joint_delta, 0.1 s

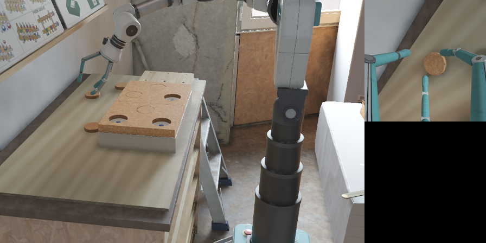R joints 93 45 -109 77 -103 42 33, 756 -233 53, 55 9 -83, -82 -12 -56, 74, tips 0 -43 199, 38 21 199, -38 22 199. Torso joints 383. Base. Camera 169 1370 690, 12 -90 -43, -99 -14 1

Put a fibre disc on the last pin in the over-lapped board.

R493487484482503479501501t500500500i500500500m500500500 B500500500
